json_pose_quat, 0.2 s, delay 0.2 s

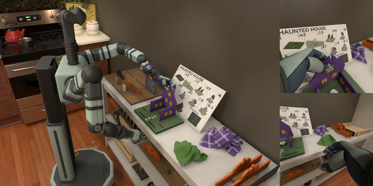R 400 -395 139, 30 64 -71, 91 -42 0, 34, tips 13 16 104, 18 62 105, 4 63 105, -10 64 103. L 648 -63 188, 23 -71 -67, -95 -32 2, 1, tips 14 -34 104, 18 -47 104, 4 -47 103, -10 -55 102. Base. Camera 288 -1240 943, 12 83 -54, 99 -12 3
{"right": {"position": [0.400, -0.395, 0.139], "rotation": [0.206, -0.779, -0.496, -0.323], "gripper": 0.034, "thumb": [0.013, 0.016, 0.104], "index": [0.018, 0.062, 0.105], "middle": [0.004, 0.063, 0.105], "ring": [-0.010, 0.064, 0.103]}, "left": {"position": [0.648, -0.063, 0.188], "rotation": [0.243, 0.745, -0.530, 0.326], "gripper": 0.001, "thumb": [0.014, -0.034, 0.104], "index": [0.018, -0.047, 0.104], "middle": [0.004, -0.047, 0.103], "ring": [-0.010, -0.055, 0.102]}, "base": [0.000, 0.000, 0.000]}

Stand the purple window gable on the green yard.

{"right": {"rotation": [0.206, -0.779, -0.496, -0.322], "thumb": [0.012, 0.017, 0.104]}, "left": {"position": [0.649, -0.063, 0.178], "rotation": [0.243, 0.744, -0.530, 0.326], "gripper": 0.000, "thumb": [0.014, -0.052, 0.097], "index": [0.017, -0.039, 0.101], "middle": [0.004, -0.040, 0.099]}}
